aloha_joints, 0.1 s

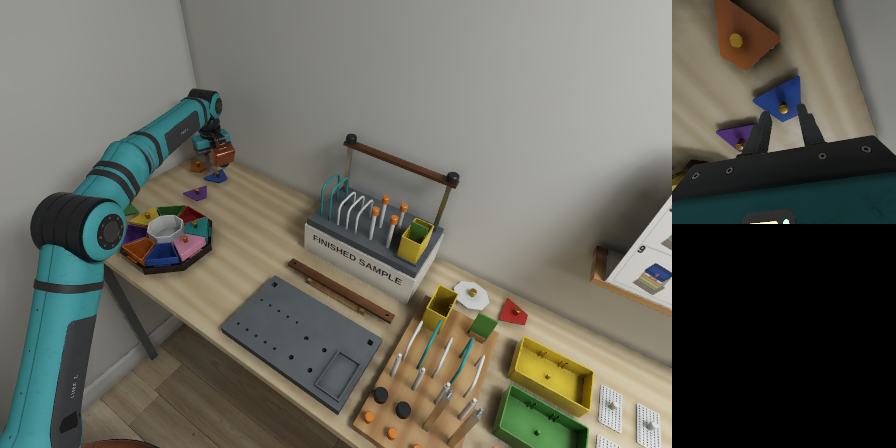R joints 1 38 56 0 85 134, 1020 -19 51, 0 0 -100, 71 -71 0, 36. Base. Camera 45 -512 764, 73 5 -68, 13 -99 7
[0.020, 0.669, 0.978, 0.001, 1.487, 2.335, 0.33, 0.000, 0.000, 0.000]

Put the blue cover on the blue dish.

[0.019, 0.670, 1.010, 0.001, 1.453, 2.335, 0.33, 0.000, 0.000, 0.000]
